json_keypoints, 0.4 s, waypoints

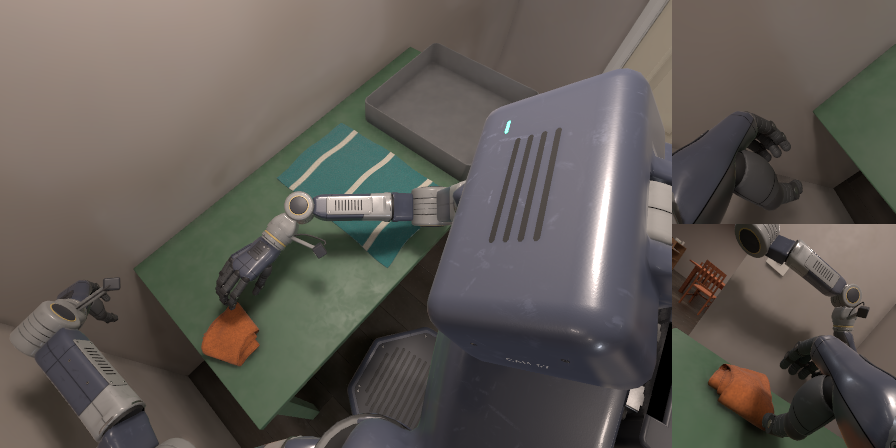R 480 97 909, 10 64 -77, 11 76 64, 60, tips 15 9 124, 21 84 125, 4 85 125, -13 85 122, -28 87 109. L 711 281 943, 0 0 -100, -96 28 0, 39, tips 15 -20 125, 21 -74 125, 4 -73 125, -13 -74 121, -28 -76 109. Base. Camera 109 167 1707, 32 -36 -87, -84 -54 -8
{"right": {"points": [468.4, 20.5, 1001.1, 476.2, 66.4, 883.5, 484.8, 127.1, 935.0], "thumb": [15.0, 9.3, 124.3], "index": [20.8, 84.3, 125.1], "middle": [4.1, 84.5, 125.5], "ring": [-12.5, 84.9, 121.6], "little": [-27.5, 87.2, 109.0]}, "left": {"points": [711.2, 280.2, 1063.0, 682.8, 288.8, 943.1, 739.1, 272.5, 942.9], "thumb": [15.2, -19.9, 124.8], "index": [21.3, -73.5, 125.5], "middle": [3.6, -73.4, 125.3], "ring": [-12.6, -73.9, 121.4], "little": [-28.0, -75.9, 109.4]}, "base": [0.0, 0.0, 0.000]}

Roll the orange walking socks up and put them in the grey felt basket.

{"right": {"points": [458.3, 53.0, 952.7, 464.9, 99.1, 835.1, 474.1, 159.7, 886.6], "thumb": [15.0, 9.2, 124.3], "index": [20.8, 84.6, 125.1], "middle": [4.2, 84.6, 125.4], "ring": [-12.5, 85.1, 121.7], "little": [-27.4, 87.2, 109.0]}, "left": {"points": [711.1, 280.2, 1062.9, 682.8, 288.9, 943.0, 738.9, 272.5, 942.8], "thumb": [15.3, -19.9, 124.8], "index": [21.3, -73.3, 125.1], "middle": [3.6, -73.3, 124.8], "little": [-27.9, -76.1, 109.4]}, "base": [-0.2, 0.0, 0.000]}
